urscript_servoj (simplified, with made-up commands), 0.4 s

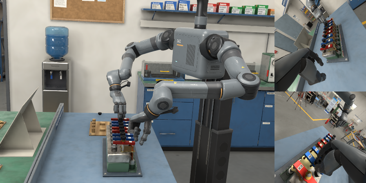R joints 33 68 -62 122 79 -42 -32, 432 -125 181, 1 0 -100, 14 99 0, 22, tips 17 28 124, 25 67 125, 6 66 125, -13 40 67. L joints 15 65 -24 103 90 -58 -60, 538 300 217, 17 4 -98, -25 97 0, 13, tips 16 -26 123, 25 -67 125, 6 -43 74, -13 -40 67. Torso joints 891. Base. Camera 1128 1417 719, -44 -87 -23, -89 45 5
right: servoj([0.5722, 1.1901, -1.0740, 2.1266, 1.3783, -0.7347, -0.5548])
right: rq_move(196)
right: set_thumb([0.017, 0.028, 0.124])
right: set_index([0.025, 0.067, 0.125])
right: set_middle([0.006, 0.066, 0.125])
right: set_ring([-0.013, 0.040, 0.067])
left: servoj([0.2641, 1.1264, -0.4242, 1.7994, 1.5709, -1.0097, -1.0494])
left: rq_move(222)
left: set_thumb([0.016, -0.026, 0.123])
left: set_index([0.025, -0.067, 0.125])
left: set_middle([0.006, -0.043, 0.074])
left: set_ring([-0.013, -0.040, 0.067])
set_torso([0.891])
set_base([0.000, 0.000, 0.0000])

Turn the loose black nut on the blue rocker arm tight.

right: servoj([0.5020, 1.2023, -1.0642, 2.1687, 1.1669, -0.6775, -0.2877])
right: rq_move(245)
right: set_thumb([0.018, 0.037, 0.122])
right: set_index([0.025, 0.062, 0.124])
right: set_middle([0.006, 0.061, 0.124])
right: set_ring([-0.013, 0.040, 0.065])
left: rq_move(221)
left: set_ring([-0.013, -0.040, 0.066])
